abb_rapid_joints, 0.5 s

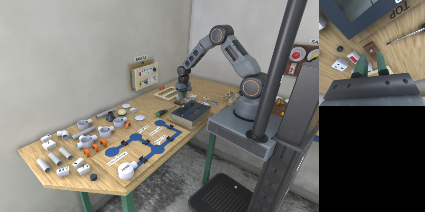R joints -2 40 102 0 38 14, 525 14 76, 0 0 -100, 22 98 0, 24. Torso joints 577. Base. Camera -288 922 626, 68 -57 -46, -65 -76 0
MoveAbsJ [-1.8,40.2,101.8,0.0,38.1,14.3], vmax, fine, tool0;
g_MoveTo 24.3;
Set_torso [577.1];
Set_base [0.0,0.0,0.0];

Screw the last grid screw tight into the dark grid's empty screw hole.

MoveAbsJ [-1.0,44.2,99.6,-0.2,36.1,11.9], vmax, fine, tool0;
